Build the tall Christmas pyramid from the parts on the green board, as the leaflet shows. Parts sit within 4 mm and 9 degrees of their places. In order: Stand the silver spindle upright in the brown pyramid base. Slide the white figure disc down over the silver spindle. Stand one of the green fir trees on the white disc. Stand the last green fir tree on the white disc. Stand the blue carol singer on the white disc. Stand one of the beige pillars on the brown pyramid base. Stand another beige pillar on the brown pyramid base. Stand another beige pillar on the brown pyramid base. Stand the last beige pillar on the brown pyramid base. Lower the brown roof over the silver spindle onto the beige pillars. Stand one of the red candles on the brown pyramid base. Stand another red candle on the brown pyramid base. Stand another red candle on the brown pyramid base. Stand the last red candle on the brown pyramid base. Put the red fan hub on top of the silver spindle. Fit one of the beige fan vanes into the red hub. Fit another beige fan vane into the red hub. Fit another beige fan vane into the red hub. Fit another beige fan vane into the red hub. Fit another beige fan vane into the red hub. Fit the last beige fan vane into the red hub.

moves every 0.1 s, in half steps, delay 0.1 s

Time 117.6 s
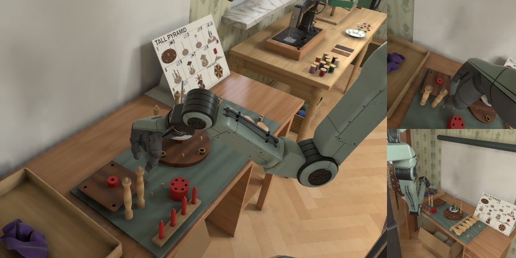C539 R481657409485598491435497576018t519530649i520583650m508552589r487548580e589642400

R492546497t500502500i500498500
R492540497t501505499i501495499r500500499
R496532498t500502500i500497500r500501500
R499518498t500504500i500495500
R500508500t500503500i500496500r500500501
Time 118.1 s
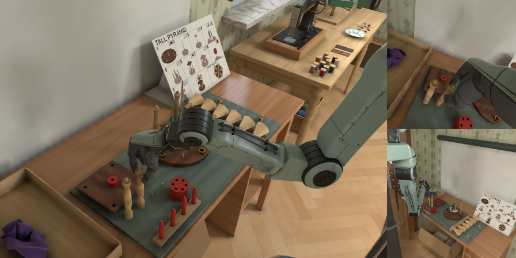C539 R479668408484598491435496576013t520533648i521579650m508552589r487548579e592643400

Rt500504500i501494500
R500502500t500504500i501494500
Rt500504500
Rt500504500i501495500
Rt500504500i501495500
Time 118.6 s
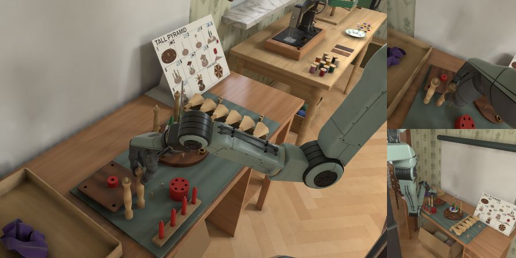C539 R479670407484598491435496576005t520538649i521572650m508553589r487548580e593644400

Rt500501500i500498500
Rt500505498i500495498m500500499r500500498
Rt501509497i501491496m500500496r500500496
Rt501511496i502489496
Rt501511497m500500496r500500496
